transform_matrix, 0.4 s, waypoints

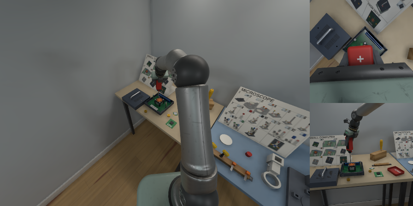R 713 59 242, 44 2 -90, 5 -100 0, 42. Head -5 46. Camera 13 144 740, 69 -6 -72, -8 -100 0
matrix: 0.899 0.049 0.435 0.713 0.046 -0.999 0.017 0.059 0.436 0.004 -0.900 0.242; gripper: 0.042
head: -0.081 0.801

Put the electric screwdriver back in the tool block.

matrix: 0.897 -0.072 0.436 0.693 -0.064 -0.997 -0.033 -0.098 0.437 0.002 -0.900 0.246; gripper: 0.032
